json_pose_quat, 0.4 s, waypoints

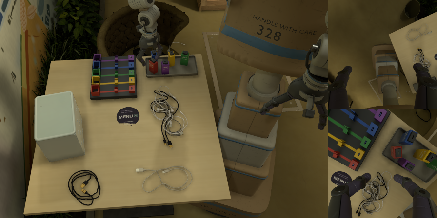R -13 -485 148, 0 0 -100, -79 61 0, 47, tips 0 -32 146, 0 32 147. L 344 37 457, 0 0 -100, 0 -100 0, 126, tips 0 75 146, 0 -74 147. Base. Camera 868 -156 1124, -55 -16 -82, -30 95 1
{"right": {"position": [-0.013, -0.485, 0.148], "rotation": [0.001, 0.443, -0.897, -0.001], "gripper": 0.047, "thumb": [0.000, -0.032, 0.146], "index": [0.000, 0.032, 0.147]}, "left": {"position": [0.344, 0.037, 0.457], "rotation": [0.000, -1.000, 0.000, 0.001], "gripper": 0.126, "thumb": [0.000, 0.075, 0.146], "index": [0.000, -0.074, 0.147]}, "base": [0.000, 0.000, 0.000]}

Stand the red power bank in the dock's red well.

{"right": {"position": [-0.065, -0.494, 0.124], "rotation": [-0.002, 0.489, -0.872, 0.002], "gripper": 0.048}, "left": {"position": [0.344, 0.036, 0.457]}}
